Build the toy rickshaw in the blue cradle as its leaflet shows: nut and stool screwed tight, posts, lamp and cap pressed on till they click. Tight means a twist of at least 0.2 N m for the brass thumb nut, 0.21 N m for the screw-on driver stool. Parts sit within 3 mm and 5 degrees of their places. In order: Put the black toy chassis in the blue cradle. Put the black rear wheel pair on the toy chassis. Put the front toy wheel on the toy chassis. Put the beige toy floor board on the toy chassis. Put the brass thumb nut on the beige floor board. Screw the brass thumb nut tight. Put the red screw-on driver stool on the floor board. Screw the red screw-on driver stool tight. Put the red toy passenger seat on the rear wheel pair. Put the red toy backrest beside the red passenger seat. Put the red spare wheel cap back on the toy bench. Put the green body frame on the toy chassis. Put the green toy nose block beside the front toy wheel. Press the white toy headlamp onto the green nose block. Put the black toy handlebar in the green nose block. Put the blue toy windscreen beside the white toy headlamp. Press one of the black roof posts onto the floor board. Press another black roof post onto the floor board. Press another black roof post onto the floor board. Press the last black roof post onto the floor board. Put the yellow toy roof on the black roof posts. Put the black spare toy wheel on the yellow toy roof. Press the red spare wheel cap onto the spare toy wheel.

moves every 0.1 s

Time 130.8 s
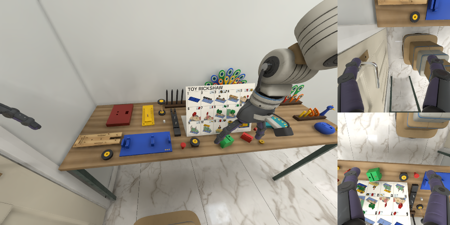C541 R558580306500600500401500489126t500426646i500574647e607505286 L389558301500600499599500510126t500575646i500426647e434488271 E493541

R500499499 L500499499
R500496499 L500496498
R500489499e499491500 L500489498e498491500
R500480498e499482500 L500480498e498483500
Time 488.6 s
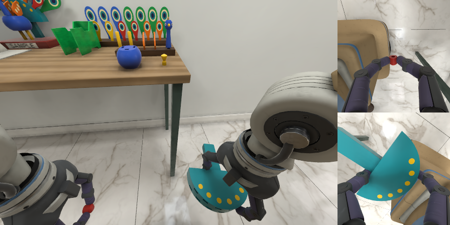C542 R530578271500600501551501414080t500451646i500548646e583488275 L455579263500600501489499599010t500513646i500486646e401499264 E493541

R501477499e501488504 L500477499e501487501
R500473499e501486503 L500473499e500484499
R500469499e502484501 L500470499e500482497
R500470499501500500500e501483500 L500471499501500500500e501481497
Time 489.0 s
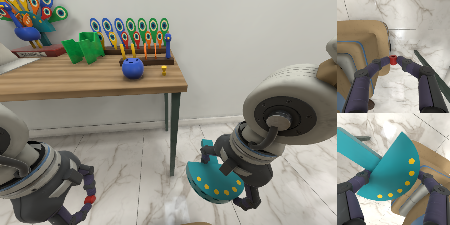C542 R530577274500600501552501414080t500451646i500548646e583492279 L454578266500600501489500599010t500513646i500486646e401502267 E493541

R500474499e500483500 L501475499e501482498
R499477500e499483500 L501477499e502483498
R500478500e500484500 L500479499e501484499
R500477499e500484500 L500478499e501483498
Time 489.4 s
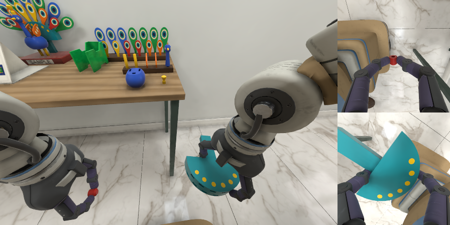C542 R530578278500600502552501414080t500451646i500548646e583494282 L454579270500600501489499599010t500513646i500486646e401503270 E493541

R500478499e500484500 L500478499e501483498
R500479499e500483500 L500479499e501483498
R500477499e500482499 L500477499e501482498
R500476499e500482499 L500477499e501482498
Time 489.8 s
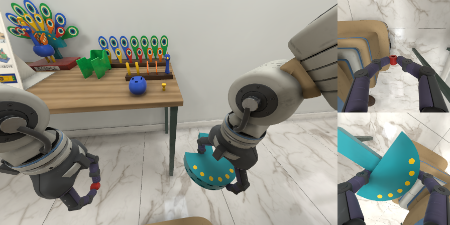C542 R529578281500600502552501414080t500451646i500548646e582496285 L453579273500600501489499599010t500513646i500486646e400505272 E493541

R500477499e500483499 L500478499e501482498
R500476499e501483499 L500477499e501481497
R500477499e501483499 L500477499e501481497
R500478499e500483499 L500479499e501481497
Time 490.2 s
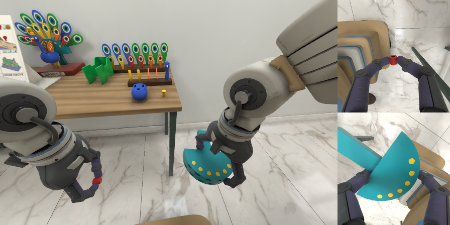C542 R529579284500600502551501414080t500451646i500548646e582498287 L453579276500600501489499599010t500513646i500486646e400506273 E493541

R500479499e500483500 L500479499e501480497
R500477499e500483500 L500478499e501479496
R500476499e500483499 L500477499e501479496
R500477499e500483499 L500478499e501480497
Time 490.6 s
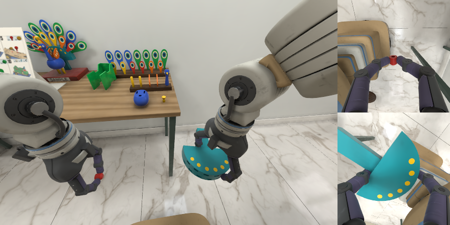C542 R528579287500600502552501414080t500451646i500548646e582499290 L453580279500600501489499599010t500513646i500486646e400506274 E493541

R501479499500500500500e500483500 L500479499e501480497
R500477499e500482500 L500477499500500500500e501478497
R500474499e500481500 L500475499e501477496
R500476499e499483500 L500477499e501479497
